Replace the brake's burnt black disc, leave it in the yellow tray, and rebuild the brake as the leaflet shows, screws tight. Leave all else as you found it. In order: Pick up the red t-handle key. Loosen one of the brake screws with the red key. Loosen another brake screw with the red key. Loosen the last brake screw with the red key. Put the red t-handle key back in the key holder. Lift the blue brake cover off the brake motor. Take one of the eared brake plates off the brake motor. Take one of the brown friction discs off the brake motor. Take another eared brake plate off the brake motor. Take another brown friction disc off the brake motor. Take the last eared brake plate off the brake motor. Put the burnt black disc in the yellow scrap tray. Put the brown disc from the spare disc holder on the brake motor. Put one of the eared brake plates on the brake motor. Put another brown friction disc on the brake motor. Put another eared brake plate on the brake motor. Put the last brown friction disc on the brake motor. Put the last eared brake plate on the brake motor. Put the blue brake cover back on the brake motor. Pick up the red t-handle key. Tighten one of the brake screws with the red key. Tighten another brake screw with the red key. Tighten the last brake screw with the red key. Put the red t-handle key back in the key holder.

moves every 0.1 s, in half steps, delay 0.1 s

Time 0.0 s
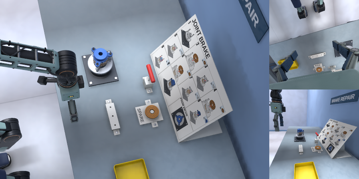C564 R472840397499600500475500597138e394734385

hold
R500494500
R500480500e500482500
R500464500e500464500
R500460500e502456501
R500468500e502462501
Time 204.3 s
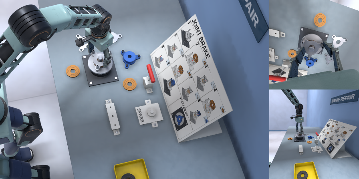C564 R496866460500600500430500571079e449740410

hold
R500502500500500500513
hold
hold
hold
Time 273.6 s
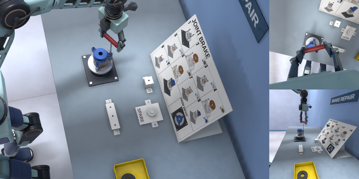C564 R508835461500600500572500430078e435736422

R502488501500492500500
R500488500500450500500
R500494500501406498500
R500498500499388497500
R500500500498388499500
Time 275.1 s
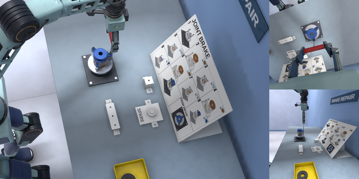C564 R508833461500600500467500594078e442736411

R498500499500386500500e517504476
R500500500500386500500
R501500498501384498500
R500500500501384498500
R500500500498386499500
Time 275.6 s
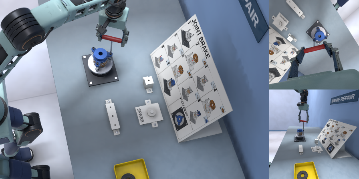C564 R508833461500600500401500512078e446737405

R500500500498386499500
R500500500501386498500
R501500498501384498500
R501500498500384500500
R500500500500390500500
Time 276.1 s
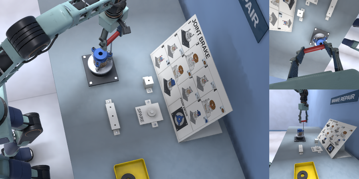C564 R508833461500600500444500417078e450738400

R500502500500434500500
R500506500500476500500
R500510500
R500512500
hold
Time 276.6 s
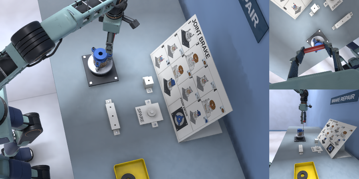C564 R508835461499600500482500402078e453740397

R500502500
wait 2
R500502500500546500500
R500502500500594500500
R499502502500612500500
R499502502500614500500
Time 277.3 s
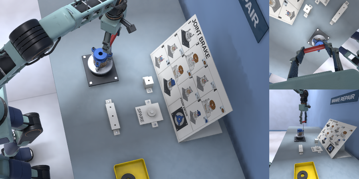C564 R508835461500600500449500414078e451739399

R501502503500612500500
R501502503500612500500
R502502501500614500500
R502502501500614500500
R502502501500614500500
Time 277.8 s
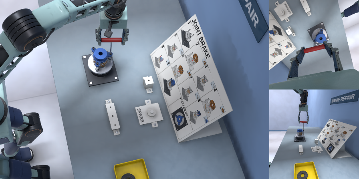C564 R508835461500600500401500516078e446737406

R502502501500612500500
R502502501500612500500e490496511
R500502500500612500500
R500502500500612500500
R500502500500614500500
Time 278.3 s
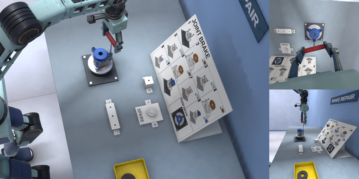C564 R508835461499600500466500594078e442736411

R502502501500614500500
R502502501500612500500
R502502501500612500500
R500502500500616500500
R500502500501612498500
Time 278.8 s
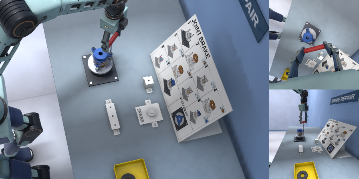C564 R508835461499600500560500580078e440736415

R500502500500606500500
R502502501500566500500
R501502503500522500500
R500502500
hold
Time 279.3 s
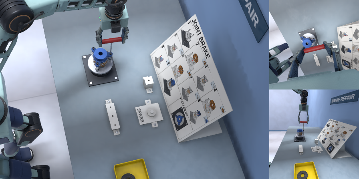C564 R508835461500600500598501521078e438736418

R500502500500504500500
R500502500500528500500
R500502500500548500500
R500502500500536500500
hold
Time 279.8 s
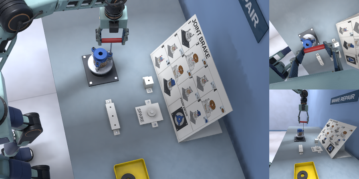C564 R508835461500600500600500503078e437736419

hold
R500502500502528501500
R500502500502552501500
R500502500500538500500
R500502500500516500500
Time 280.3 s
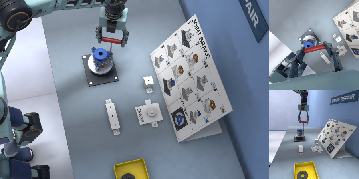C564 R508835461500600500598500479078e436736420

hold
hold
R500502500500530500500
R500502500500552500500
R500502500500538500500
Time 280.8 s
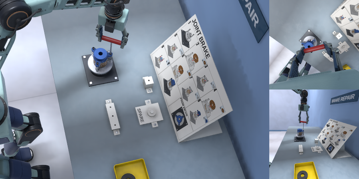C564 R508835461500600500592500461078e436736421

hold
hold
R499502497503516499500
R499502497503526499500
R500502500500520500500
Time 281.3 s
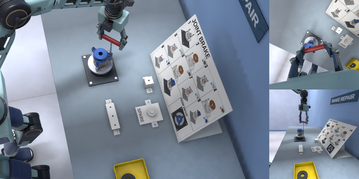C564 R508835461500600500586500449078e435736422

hold
hold
R499502497
R499502497500506500500
R499502497500516500500
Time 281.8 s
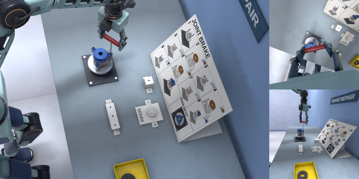C564 R508835461500600500582500442078e435736422

R499502497500524500500
R498502499500518500500
hold
hold
R499502497500488500500
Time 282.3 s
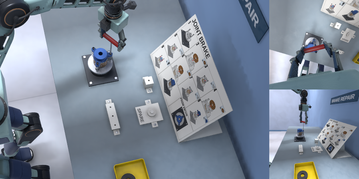C564 R508835461500600500576500435078e434736422

R498500499500474500500
R500490500499478502500
R500480500499482502500
R498470499500450500500
R497462501498410499500
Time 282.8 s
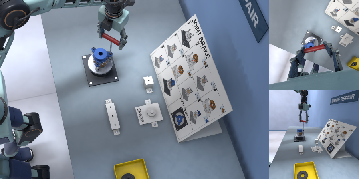C564 R508831461500600500592500460078e434735420

R497454501498394499500
R495450502500390500500
R491444501500388500500
R490442503500386500500
R488442504500384500500
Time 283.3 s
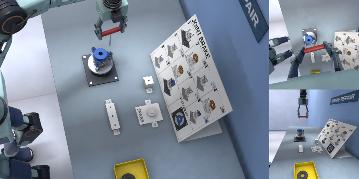C564 R506817461500600500581500559078e433733414

R484440503498384499500
R480442503498384499500
R478444507500384500500
R476450506499382502500
R472456507498380499500
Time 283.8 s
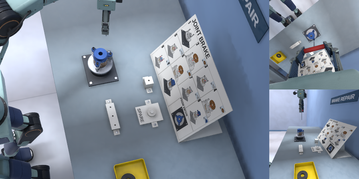C564 R501803463500600501495499600078e431730410

R470474506498382499500
R470494506498384499500
R476516506500384500500
R481532506500384500500
R485546505500384500500
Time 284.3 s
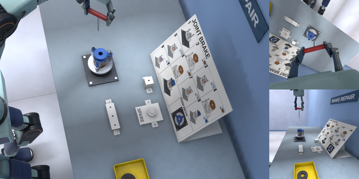C564 R493802465500600500404500527078e429728406

R488556504500386500500
R490560503500382500500
R493560502501382498500
R496558501501386498500
R496558501501386498500
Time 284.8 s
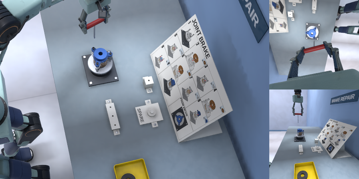C564 R491818465500600500432500427078e432729404

R498554499501386498500
R500546500501386498500e528510487
R500536500501388498500
R500528500500396500500
R498520499500438500500
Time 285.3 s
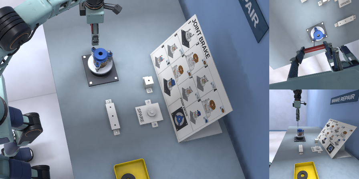C564 R491830465499600500530500405078e439732401

R500516500
R500508500501496498500
hold
hold
R497502501
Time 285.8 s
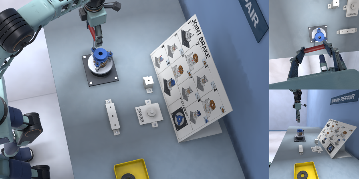C564 R491832465500600500539500408078e439732401

R497504501
hold
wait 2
R499502502
R499504502
R500508500
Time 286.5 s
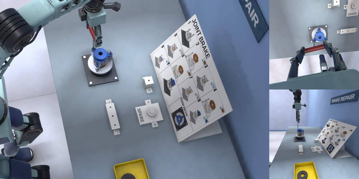C564 R491832465500600500539500408078e439732401

R500512500
R500510500
hold
hold
R500504500499548502500
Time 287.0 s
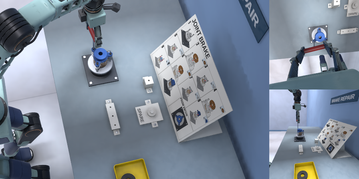C564 R491834466501600500539500408078e440733401

R500504500501596503500
R498504499501614503500
R498504499499614502500
R497504501499616502500
R498504499499614502500
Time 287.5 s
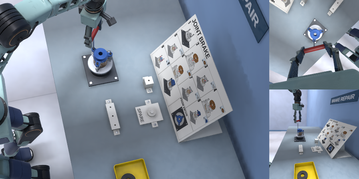C564 R491834465500600500453500412078e437732404

R498504499502614501500
R497504501501616503500
R497504501499616502500
R499504502499614502500
R497504501501614503500
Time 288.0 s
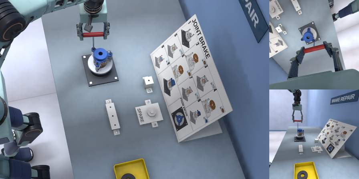C564 R490834465500600500400500500078e433731408

R497504501501616503500
R499504502501616503500
R499504502499612502500
R499504502501614503500
R497504501502616501500
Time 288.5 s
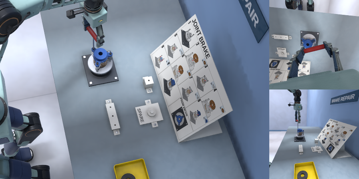C564 R490834466500600500453500588078e430730411

R497504501502614501500
R499504502501616503500
R501504503501614503500
R499504502499616502500
R499504502500616500500
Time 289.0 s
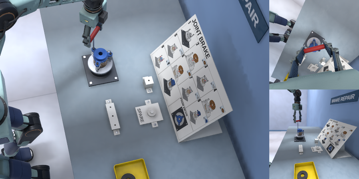C564 R490834466500600500565500576078e427731415

R500504500502612501500
R500504500502612501500
R500504500502614501500
R500504500500614500500
R500504500499610502500
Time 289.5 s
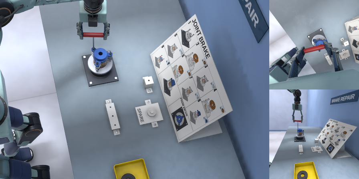C564 R490834466500600500599500490078e425731418

R500504500499566502500
R498504499500522500500
hold
hold
R500496500
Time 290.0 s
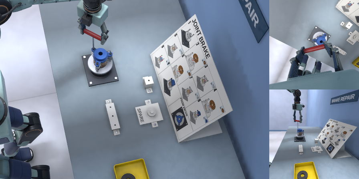C564 R490834466501600500587499452078e423731419

R500488500499492502500
R500488500500452500500
R500496500500408500500
R500500500500388500500
R502498501500384500500
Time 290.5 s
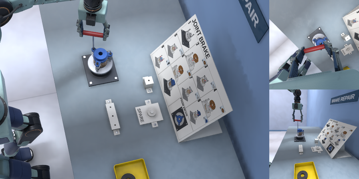C564 R490833466500600500600500496078e424730418

R500498500500384500500
R500500500498386499500
R500500500498384499500
R500500500500386500500
R500500500500386500500
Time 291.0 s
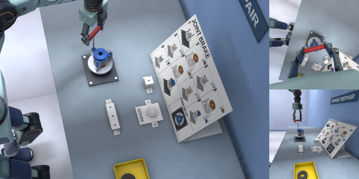C564 R490832466500600500548500587078e427730415

R500500500500384500500
R500500500500384500500
R500500500501382498500
R498500499501386498500
R498498499498384499500
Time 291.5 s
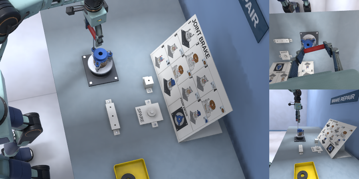C564 R490833466500600501443500582078e430730411

R500498500498386499500
R500500500500384500500
R501500498500384500500
R501500498500384500500
R500500500501384498500
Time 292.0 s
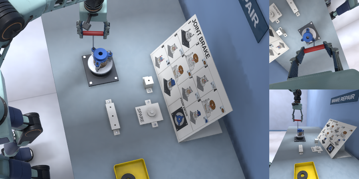C564 R490832466500600500403500476078e433731407

R500500500501384498500
R501500498499382497500
R500500500498386499500
R500500500500384500500
R502500501500392500500
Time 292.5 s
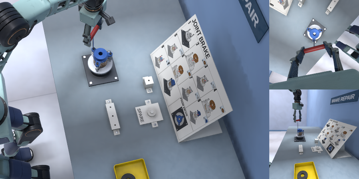C564 R490832466500600500467500406078e436731405

R500500500500432500500
R500500500
hold
R500498500500500500500
hold
R500500500
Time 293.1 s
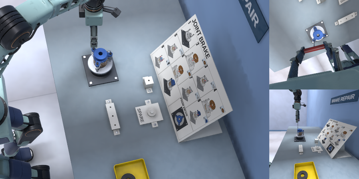C564 R490832465500600500507500400078e438732403

hold
R502504501
R502508501
R500510500
R498508499
hold
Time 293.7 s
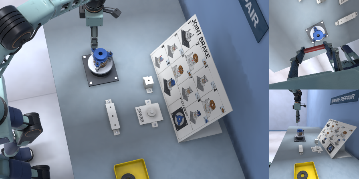C564 R491834465500600500507500400078e439732403

R500500500
hold
R500500500500506500500
R500500500500546500500
R498500499500588500500
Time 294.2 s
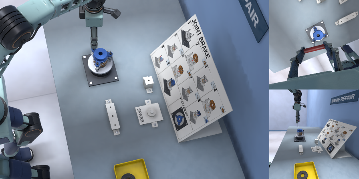C564 R491834465500600500501500400078e438732403

R497500501500606500500
R499500502500608500500
R499500502501610503500
R499500502501612503500
R499500502502610501500
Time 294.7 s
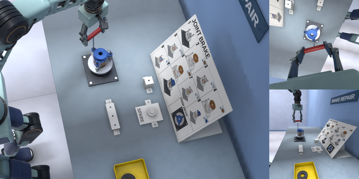C564 R490834466500600500422500437078e435731407

R499500502500612500500
R499500502502612501500
R500500500502610501500
R500500500502610501500
R499500502501612503500
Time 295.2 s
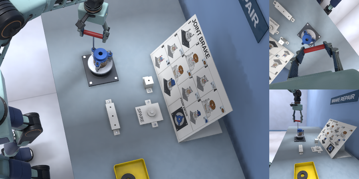C564 R490834466500600500407500536078e432731410

R499500502499608502500
R499500502500610500500
R497500501502612501500
R500500500502610501500
R499500502502610501500
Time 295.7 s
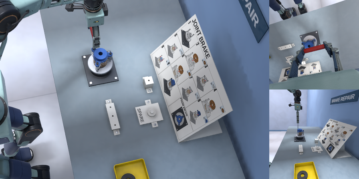C564 R490834466501600499485501599078e429731413

R499500502502610501500
R499500502502610501500
R500500500502610501500
R500500500502608501500
R500500500503608499500
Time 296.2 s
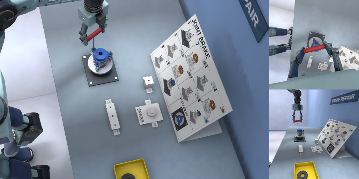C564 R490834466500600499584501554078e426731417

R500500500502612501500
R500500500502610501500
R500500500500610500500
R500500500500600500500
R500500500500564500500
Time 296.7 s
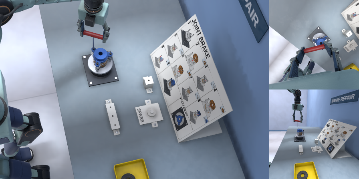C564 R490834466500600500593500463078e424731420

hold
hold
R500500500502500501500
hold
hold
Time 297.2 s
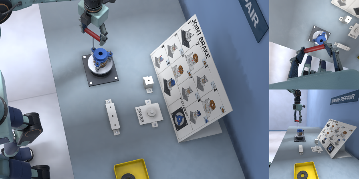C564 R490834466500600500579500439078e423731421

R500492500
R500486500500492500500
R500486500500452500500
R500496500500408500500
R500500500500390500500
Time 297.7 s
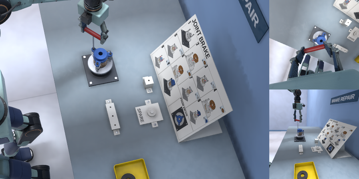C564 R490832466500600500588500452078e423731419

R500500500500386500500
R500500500500384500500
R500500500498384499500
R500500500499384497500
R499500502500382500500
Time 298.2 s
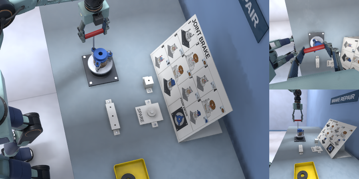C564 R490832466500600500578500563078e426730415

R500500500500384500500
R500500500500386500500
R500498500500386500500
R500498500498384499500
R500500500499384497500
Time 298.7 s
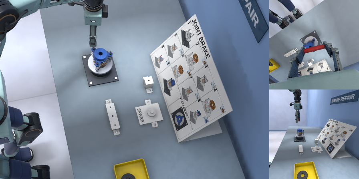C564 R490832466500600500478500598078e429730412

R498500499500386500500
R499500497500384500500
R501500498500384500500
R500500500500386500500
R500500500501386498500
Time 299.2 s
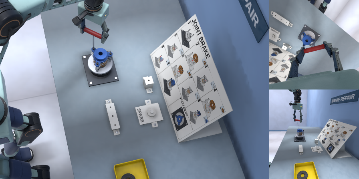C564 R490832466500600500406500535078e431730409

R500500500501386498500
R501498498499384497500
R501500498498384499500
R500500500498384499500
R500500500500384500500
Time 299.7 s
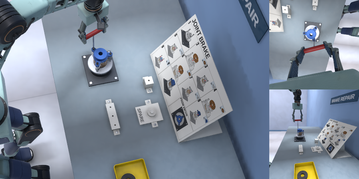C564 R490832465500600500427500432078e435731406

R500500500500390500500
R502502501501432498500
R502506501
R500510500500498500500
R498512499
